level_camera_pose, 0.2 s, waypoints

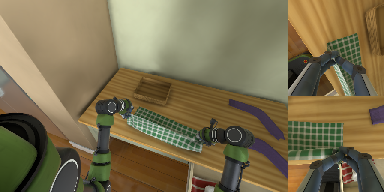R 310 680 318, 10 95 29, 94 0 -34, 0, tips 0 10 138, 12 16 146, -12 14 146. L -96 680 484, 11 96 26, 73 -26 63, 0, tips 0 3 144, 12 -2 147, -12 -4 146. Base. Head 21 47. Camera 1566, 0 73 68, 100 0 0
R578670329510595529594500466000t500500500i500500500m500500500 L476670371511596526573474563000t500500500i500500500m500500500 B500500500 E500500

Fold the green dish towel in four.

R580675337509597521593499462000t500514489i500482493m500483493 L481675384510598520577480561000t500472480i500525485m500524486 E500501
